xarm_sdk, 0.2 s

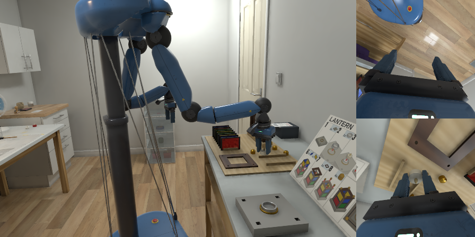R 506 -423 72, 13 6 -99, -40 91 0, 35. L 271 244 110, 0 0 -100, 0 100 0, 94. Base. Camera -248 -1283 512, 34 91 -24, 93 -36 -5
right.set_servo_cartesian([506.5, -423.4, 72.2, 179.7, 8.2, -156.2])
right.set_gripper_position(319)
left.set_servo_cartesian([271.0, 244.0, 110.2, -179.9, 0.1, 179.7])
left.set_gripper_position(850)
base.move(0.0, 0.0, 0.0)

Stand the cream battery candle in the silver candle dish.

right.set_servo_cartesian([471.6, -466.2, 74.9, 179.8, 7.7, -161.7])
right.set_gripper_position(279)
left.set_servo_cartesian([270.9, 244.0, 110.2, -179.9, 0.1, 179.7])
